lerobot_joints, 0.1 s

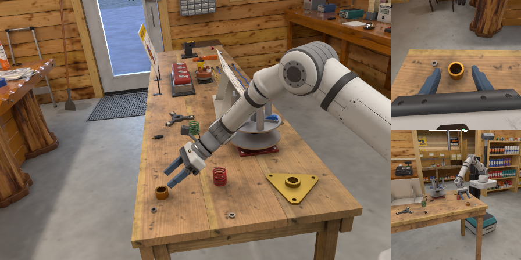R joints 68 56 81 80 48 55, 481 -598 66, 82 -5 -58, -6 -100 0, 62. Torso joints 473. Base. Camera 585 226 638, -22 -87 -45, -95 29 -9
{"j1.pos": 67.8, "j2.pos": 55.6, "j3.pos": 81.2, "j4.pos": 79.6, "j5.pos": 48.3, "j6.pos": 55.4, "grip.pos": 57, "t1.pos": 473.4, "forward.pos": 0.0, "left.pos": 0.0, "turn_left.pos": 0.0}

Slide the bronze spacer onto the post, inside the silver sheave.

{"j1.pos": 67.1, "j2.pos": 57.3, "j3.pos": 80.0, "j4.pos": 80.6, "j5.pos": 47.8, "j6.pos": 54.4, "grip.pos": 57, "t1.pos": 473.3, "forward.pos": 0.0, "left.pos": 0.0, "turn_left.pos": 0.0}
